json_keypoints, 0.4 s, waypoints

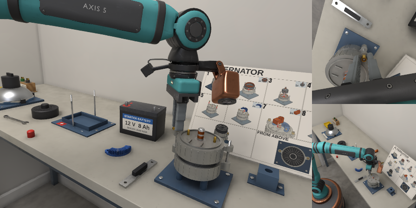R 594 -314 130, -1 0 -100, 59 81 0, 16. Base. Camera 214 -583 318, 71 65 -29, 69 -72 5
{"arm": {"points": [594.2, -313.5, 250.3, 582.9, -328.4, 130.4, 604.2, -299.2, 130.2]}, "base": [0.0, 0.0, 0.000]}

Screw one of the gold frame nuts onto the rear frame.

{"arm": {"points": [593.4, -313.7, 250.3, 600.2, -330.8, 130.3, 586.7, -297.3, 130.2]}}
